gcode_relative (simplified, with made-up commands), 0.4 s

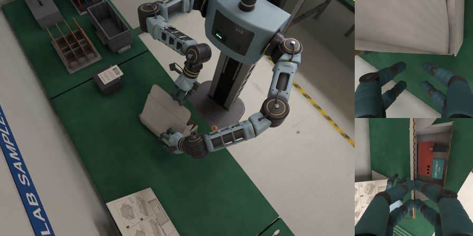R 490 31 278, 42 0 -91, -91 -1 -42, 0, tips 18 -4 130, 19 6 130, -19 6 131, -19 -6 130. L 619 77 132, 10 -64 -76, 25 76 -60, 25, tips 19 21 131, 19 -20 131, -19 -20 131, -19 20 131. Base. Camera 838 311 1102, -31 -25 -91, -67 74 2

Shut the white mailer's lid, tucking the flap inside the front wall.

T1 G91 G1 X-4.2 Y0.6 Z-7.0 A-0.2 B-1.2 C0.1 S0.0
T2 G91 G1 X-1.3 Y0.1 Z-21.7 A0.0 B-1.0 C0.4 S25.0
